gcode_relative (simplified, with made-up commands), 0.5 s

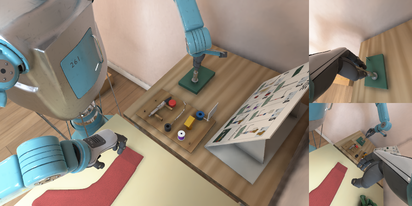R 387 -299 976, 0 0 -100, 38 93 0, 41, tips 15 19 124, 24 74 126, 6 75 125. L 529 183 902, 0 0 -100, 20 -98 0, 6, tips 15 -33 125, 24 -53 126, 7 -55 126. Base. Camera 607 -470 1507, -24 56 -79, 95 31 -7

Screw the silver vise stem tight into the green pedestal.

T1 G91 G1 X0.0 Y0.0 Z0.0 A0.0 B0.0 C0.0 S40.7
T2 G91 G1 X0.1 Y-0.3 Z-0.4 A-0.1 B0.0 C-2.6 S0.0
T2 M100 (thumb) 2.0 -18.5 -5.6
T2 M100 (index) -1.9 4.7 -2.8
T2 M100 (middle) -0.9 5.0 -2.9
